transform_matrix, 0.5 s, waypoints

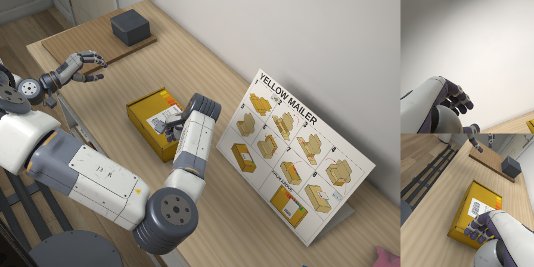R 447 -189 1001, -12 -9 -99, 13 99 -10, 56, tips 15 11 124, 21 83 125, 4 83 126, -12 83 122, -28 85 109. L 416 192 1030, 86 -15 -50, -51 -11 -85, 24, tips 15 -27 125, 21 -66 125, 5 -66 125, -12 -67 122, -27 -69 110. Base. Camera 72 -798 1907, 38 51 -77, 80 -60 0
right matrix: -0.985 0.128 -0.116 0.447 0.139 0.986 -0.090 -0.189 0.103 -0.104 -0.989 1.001; gripper: 0.056; thumb: 0.015 0.011 0.124; index: 0.021 0.083 0.125; middle: 0.004 0.083 0.126; ring: -0.012 0.083 0.122; little: -0.028 0.085 0.109
left matrix: -0.069 -0.514 0.855 0.416 -0.983 -0.111 -0.146 0.192 0.170 -0.851 -0.497 1.030; gripper: 0.024; thumb: 0.015 -0.027 0.125; index: 0.021 -0.066 0.125; middle: 0.005 -0.066 0.125; ring: -0.012 -0.067 0.122; little: -0.027 -0.069 0.110
base: 0.000 0.000 0.000

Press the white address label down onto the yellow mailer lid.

right matrix: -0.985 0.126 -0.121 0.437 0.138 0.986 -0.092 -0.286 0.107 -0.107 -0.988 1.023; gripper: 0.057; thumb: 0.015 0.012 0.125; ring: -0.013 0.083 0.122
left matrix: -0.068 -0.514 0.855 0.416 -0.983 -0.111 -0.145 0.193 0.170 -0.850 -0.498 1.029; thumb: 0.015 -0.027 0.124
